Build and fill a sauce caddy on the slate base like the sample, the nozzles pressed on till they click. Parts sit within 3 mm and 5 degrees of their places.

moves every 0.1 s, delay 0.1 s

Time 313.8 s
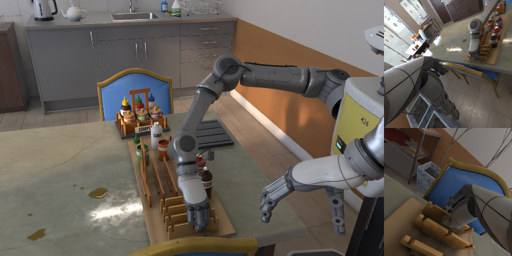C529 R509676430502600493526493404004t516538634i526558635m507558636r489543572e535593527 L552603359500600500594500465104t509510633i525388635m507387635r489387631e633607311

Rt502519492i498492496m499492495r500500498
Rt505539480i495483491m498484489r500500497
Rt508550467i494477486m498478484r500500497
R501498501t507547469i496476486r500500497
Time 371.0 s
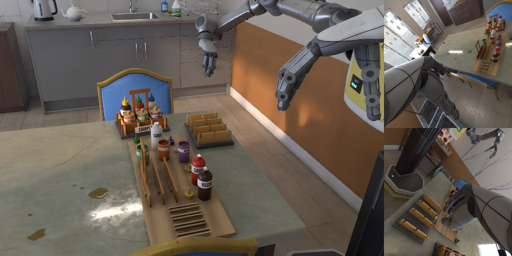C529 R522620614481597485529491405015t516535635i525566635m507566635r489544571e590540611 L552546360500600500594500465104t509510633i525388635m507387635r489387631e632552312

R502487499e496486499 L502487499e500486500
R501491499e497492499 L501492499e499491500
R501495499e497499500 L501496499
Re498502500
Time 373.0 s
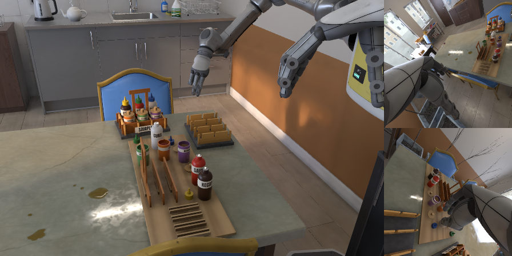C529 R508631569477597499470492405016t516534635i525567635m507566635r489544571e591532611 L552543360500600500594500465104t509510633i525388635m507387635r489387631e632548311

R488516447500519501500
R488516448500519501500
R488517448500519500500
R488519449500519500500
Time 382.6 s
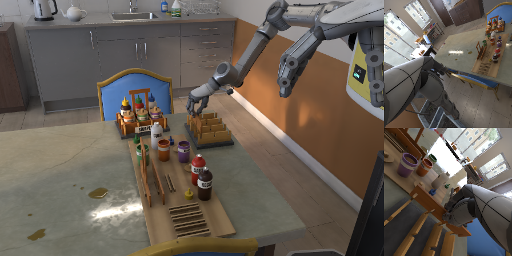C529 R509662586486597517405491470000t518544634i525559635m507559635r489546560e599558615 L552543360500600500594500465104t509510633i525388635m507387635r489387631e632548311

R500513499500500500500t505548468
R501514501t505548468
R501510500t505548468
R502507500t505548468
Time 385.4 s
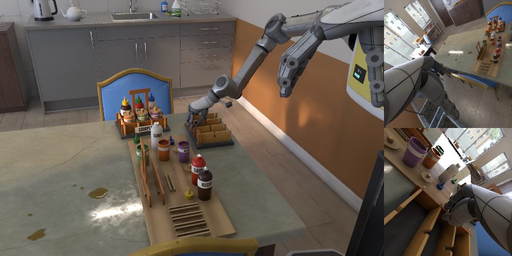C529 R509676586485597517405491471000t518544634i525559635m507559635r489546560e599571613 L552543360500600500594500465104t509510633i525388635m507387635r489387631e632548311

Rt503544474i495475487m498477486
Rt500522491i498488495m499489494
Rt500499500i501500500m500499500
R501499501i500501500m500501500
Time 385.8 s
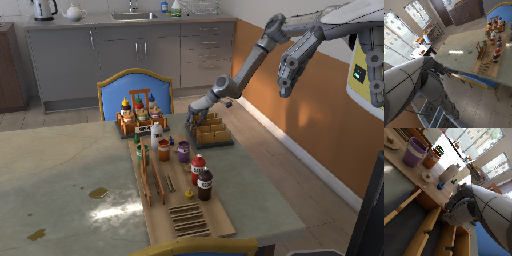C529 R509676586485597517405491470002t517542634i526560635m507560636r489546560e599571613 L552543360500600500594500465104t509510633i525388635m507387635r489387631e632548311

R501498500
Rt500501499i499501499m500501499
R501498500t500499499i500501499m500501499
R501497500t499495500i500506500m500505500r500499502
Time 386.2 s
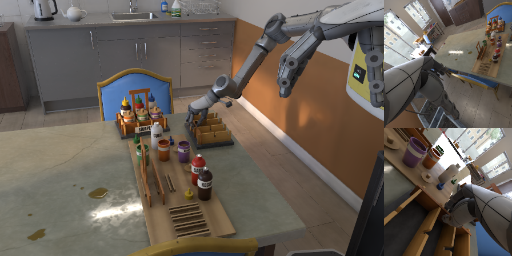C529 R509675586486597517405491471006t517541634i525563635m507562635r489546560e599571613 L552543360500600500594500465104t509510633i525388635m507387635r489387631e632548311

R501496500t498491500i500509500m500508500r500499505
R501493500t499493500i500506500m500506500r500497507
R501490500i500502500m500502500r500498507
R500481497i500498500r500499506
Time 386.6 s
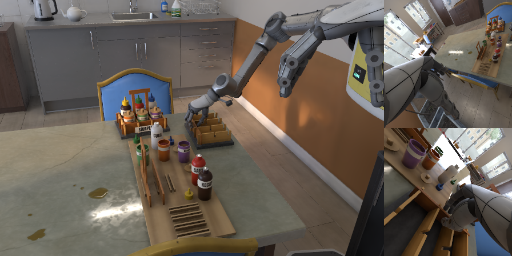C529 R509672586486597517405491470020t516533634i525569635m507568635r489543568e599569614 L552543360500600500594500465104t509510633i525388635m507387635r489387631e632548311

R498472493t500500501i500498501
R493469482499500500500r500500502
R488473470498500499500r500500501e478479493
R483477459498500499500e471484488
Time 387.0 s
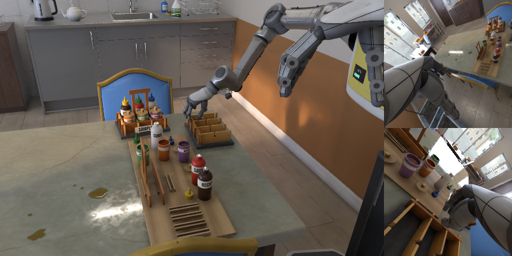C529 R505662578486598516405491471019t516533635i525568636m507568635r489543571e595560613 L552543360500600500594500465104t509510633i525388635m507387635r489387631e632548311

R480478453498500499500e467488484
R480479450498500498500
R480478450497500498500
R480478450497500499500
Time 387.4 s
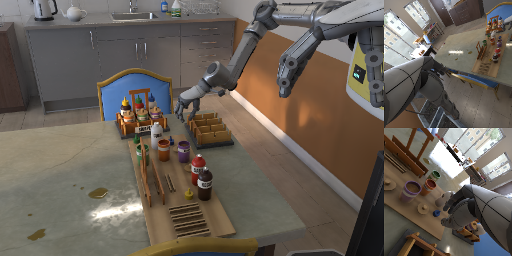C529 R496653559488599512405492471019t516533635i525568636m507568635r489543571e581555607 L552543360500600500594500465104t509510633i525388635m507387635r489387631e632548311

R480478451497500499500
R480479450497500499500
R480479450498501499500e467493472
R480479450498501499500e467493470
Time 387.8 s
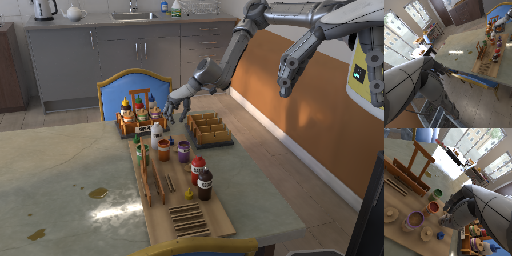C529 R486645538490599508404492472019t516533635i525568636m507568635r489543571e569553598 L552543360500600500594500465104t509510633i525388635m507387635r489387631e632548311

R480478451497500499500e469493469
R480479451497500499500e471495468
R479478451497500500500e471495465
R480484450497500499500e473497463
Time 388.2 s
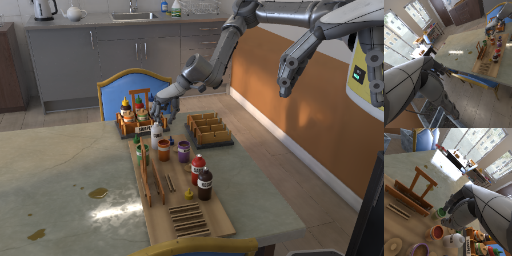C529 R477637517491600504404493473019t516533635i525568636m507568635r489543571e556550585 L552544360500600500594500465104t509510633i525388635m507387635r489387631e632548312

R479485449497500499500e474497460
R480491450497500499500e475503458
R480494452497500500500e477505457
R483500460
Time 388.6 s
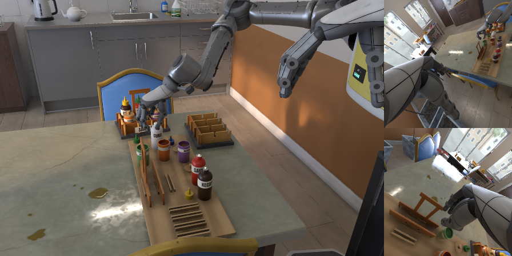C529 R467633496493600500404494473019t516533635i525568636m507568635r489543571e545550569 L552544359500600500594500465104t509510633i525388635m507387635r489387631e633548311

R488504470498501500500
R493509482
R497511492
R500508497
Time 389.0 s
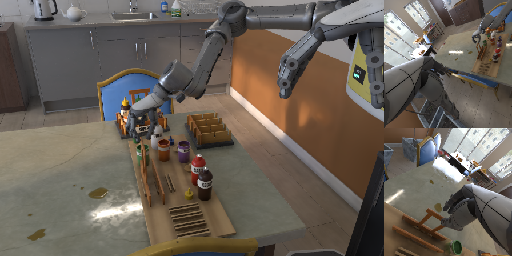C529 R463636487494600499404494474019t516533635i525568636m507568635r489543571e542554560 L552543359500600500594500465104t509510633i525388635m507387635r489387631e633548311

R501503500
hold
hold
hold
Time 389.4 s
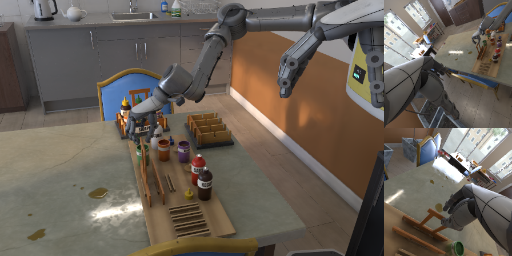C529 R462637486493600499404493474019t516533635i525568636m507568635r489543571e541555560 L552543359500600500594500465104t509510633i525388635m507387635r489387631e633548311

hold
R501499502
R501499503
hold
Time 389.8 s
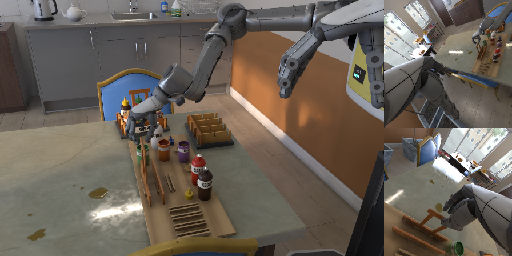C529 R462637487493600499404493474019t516533635i525568636m507568635r489543571e542555560 L552543359500600500594500465104t509510633i525388635m507387635r489387631e633548311

hold
hold
R501505501
R501511501
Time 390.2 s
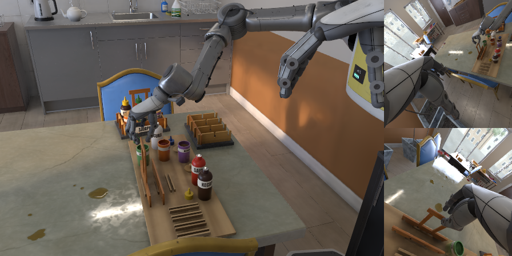C529 R463639487493600499404493474019t516533635i525568636m507568635r489543571e542555560 L552543359500600500594500465104t509510633i525388635m507387635r489387631e633548311

R501512501
R501509502
R501507502
R502505501
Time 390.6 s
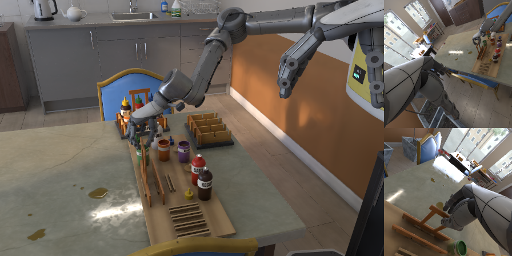C529 R462642487493600499404493474019t516533635i525568636m507568635r489543571e542559559 L552543359500600500594500465104t509510633i525388635m507387635r489387631e633548311

hold
R501501501
hold
hold
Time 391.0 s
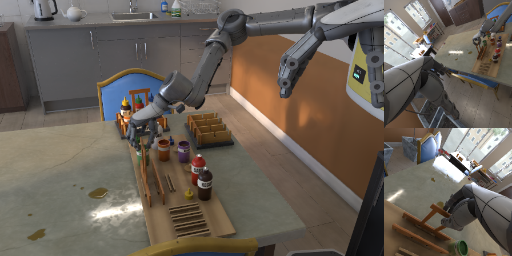C529 R462643487493600499404493474019t516533635i525568636m507568635r489543571e542560559 L552543359500600500594500465104t509510633i525388635m507387635r489387631e633548311

Rt501503500i500497500m500499500
Rt501506500i500494500m500495500
Rt501506500i500494500
Rt501506500i500494500m500495500
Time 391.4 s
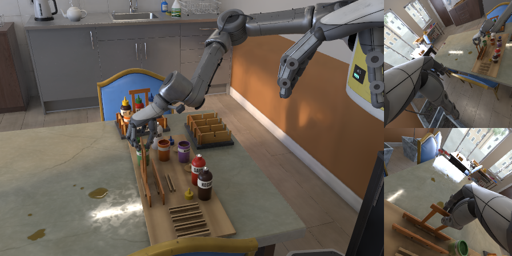C529 R462643487493600499404493474008t517539635i525562636m507563635r489543571e542560559 L552543359500600500594500465104t509510633i525388635m507387635r489387631e633548311

Rt501506500i500494500m500495500
Rt501505500i500494500m500495500
Rt500500499i500498499m500495500
Rt501513496i498492497m500496498
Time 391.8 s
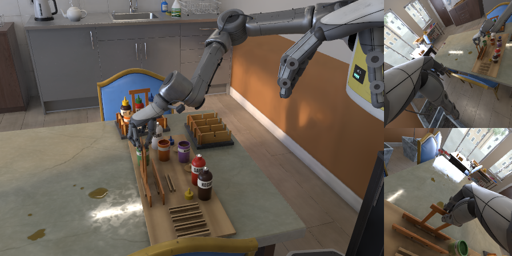C529 R462643487493600499404493474003t517540635i526559637m507559636r489543571e542560559 L552543359500600500594500465104t509510633i525388635m507387635r489387631e633548311

Rt504534484i496483492m499487492r500500497
Rt508550469i494475487m498480486
R501498501t509552464i493472484m497476484r500500497
R501493501t508551465r500500497
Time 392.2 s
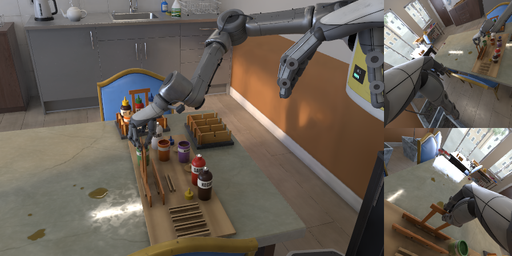C529 R462643487493600499404493474000t517543634i526558636m507559635r489544568e542560559 L552543359500600500594500465104t509510633i525388635m507387635r489387631e633548311

R501489501t508551465i493471484r500500497
R502485501t508550465r500500497e498488499
R501484501t508550465r500501497
R501488501t508550466r500501497
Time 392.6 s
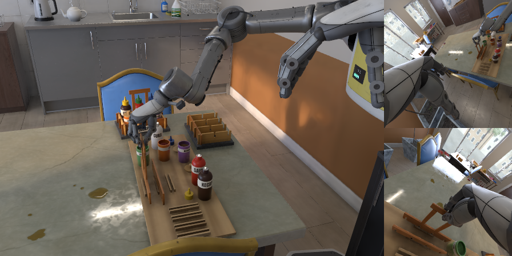C529 R462638487493600499404493474000t517543634i525559636m507559635r489544564e542556560 L552543359500600500594500465104t509510633i525388635m507387635r489387631e633548311

R501495501t508550466r500501497
Rt508550466
Rt508550466r500501498
R501498501t508550466
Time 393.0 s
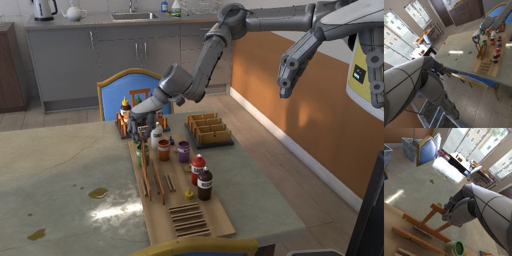C529 R462637487493600499404493474000t517543634i525559636m507559635r489545561e542555560 L552543359500600500594500465104t509510633i525388635m507387635r489387631e633548311

R502492501t508550466r500502499
R502484501t508550466
R501474501t508550466
R501467502t508550466
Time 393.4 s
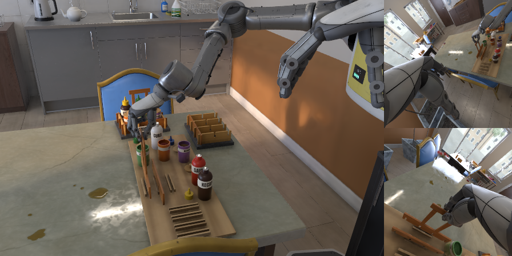C529 R463632487493600499404493474000t517543634i525559636m507559635r489547560e542551561 L552543359500600500594500465104t509510633i525388635m507387635r489387631e633548311

R503463506t508550466e501472506
R507465511t508550466e504471510
R512474522t507550466
R518485533t507550466
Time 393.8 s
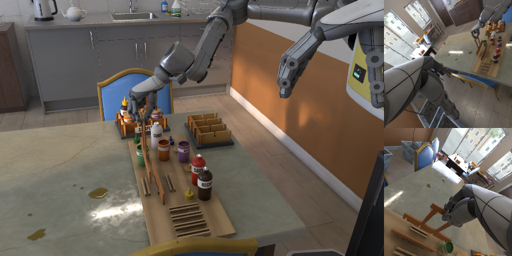C529 R466618493493600499404493474000t517543634i525559636m507559635r489547560e544541567 L552544359500600500594500465104t509510633i525388635m507387635r489387631e633548311

R523493543t507550466
R526498549499500500500t507550466
R528500551t507550466e529495543
R528500551t507550466e531491540
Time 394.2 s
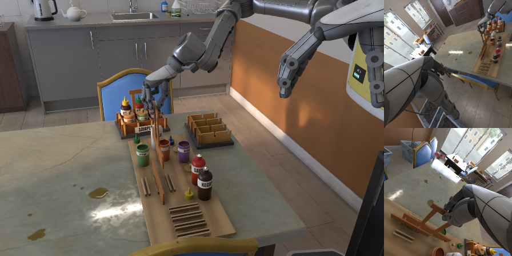C529 R477617512492600498404492474000t517543634i525559636m507559635r489547560e556538584 L552543360500600500594500465104t509510633i525388635m507387635r489387631e633548311

R528500550t507550466
R528500550t507550466
R528500550500499500500t507550466
R528500550499499500500t507550466
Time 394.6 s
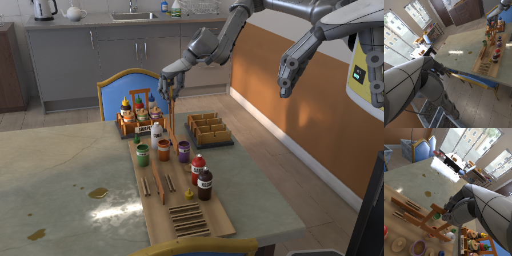C529 R488617529492600498404491474000t517543634i525559636m507559635r489547560e571535600 L552543360500600500594500465104t509510633i525388635m507387635r489387631e632548311

R528500551t507550466
R528500550t507550466i493471484e539488524
R528500549t507550466
R527500549t507550466
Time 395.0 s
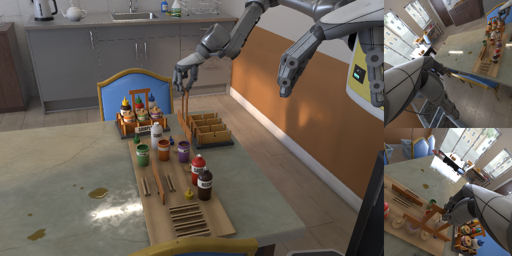C529 R501617552492600497404491473000t517543634i526558636m507559635r489547560e590531610 L552543360500600500594500465104t509510633i525388635m507387635r489387631e632548311

R527501550500500500500t507550466
R527502549t507550466
R528505549499500500500t507550466
R527507549t507550466
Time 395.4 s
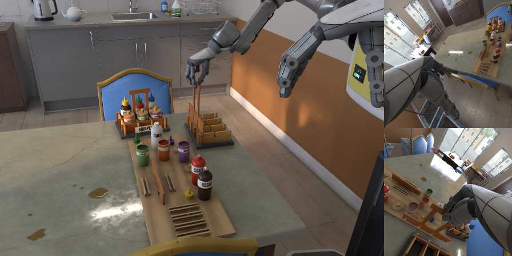C529 R512618570491600496404491473000t517543634i526558636m507559635r489547560e608527616 L552543360500600500594500465104t509510633i525388635m507387635r489387631e632548311

R526508547t507550466
R523508542t507550466
R517508529t507550466
R510509516t507550466
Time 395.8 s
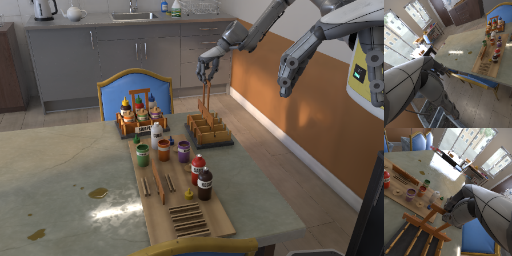C529 R522622587491600496404491473000t517543634i526558636m507559635r489547560e618524618 L552543360500600500594500465104t509510633i525388635m507387635r489387631e632548311

R507509509t507550466
R506509508t507550466
R506510506t507550467e503513503
R505511504t507550467e504516504
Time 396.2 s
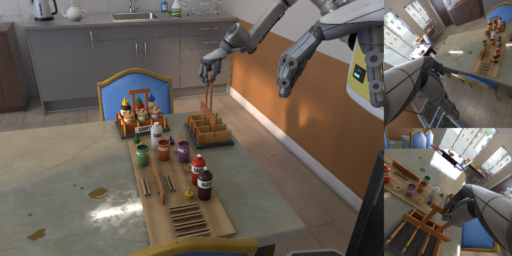C529 R523626590492600496404491473000t517543634i526558636m507559635r489547560e619526618 L552543360500600500594500465104t509510633i525388635m507387635r489387631e632548311

R504507503t507550467e501511502
Rt507550467e500505501
R501499500500500501500t507550467
Rt506550467
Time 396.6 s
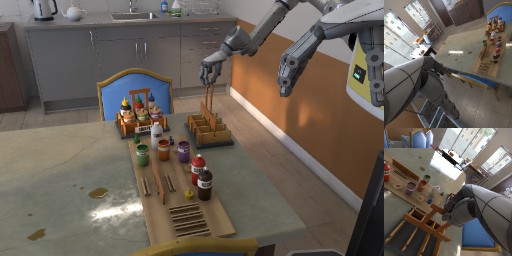C529 R524627591491600496404491473000t517543634i526558636m507559635r489547560e620529619 L552543360500600500594500465104t509510633i525388635m507387635r489387631e632548312

Rt506550467
Rt506550467
Rt506550467
Rt506550467
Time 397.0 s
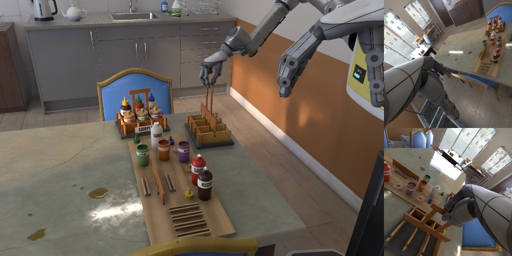C529 R524627591491600496404490473000t517543634i526558636m507559635r489547560e621529619 L552543360500600500594500465104t509510633i525388635m507387635r489387631e632548311

R503499499t506550467
Rt506550467
Rt506550467
Rt506550467
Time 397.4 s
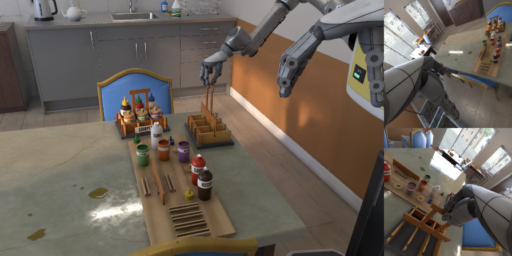C529 R524627590491600496404490473000t517543634i526558636m507559635r489547560e621529619 L552543360500600500594500465104t509510633i525388635m507387635r489387631e632548311

Rt506550467
Rt506550467
R502500500500501500500t506550467
R502501500t506550467
